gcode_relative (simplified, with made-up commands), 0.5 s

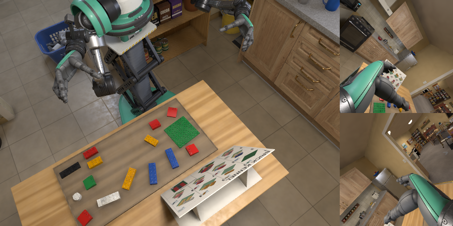R 402 -482 1426, 99 -10 -9, -9 -99 9, 96, tips 15 -12 123, 21 106 124, 4 106 125, -13 107 122, -28 104 102. L 563 102 1305, -5 -100 -2, -100 5 1, 96, tips 15 12 123, 21 -106 124, 4 -106 125, -13 -107 122, -28 -104 102. Base. Camera 920 -609 2014, -37 35 -86, 73 68 -4

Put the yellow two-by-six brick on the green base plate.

T1 G91 G1 X0.7 Y-0.3 Z-0.3
T2 G91 G1 X0.4 Y-0.1 Z-0.1
M100 (base) 67.4 -34.1 -4.7
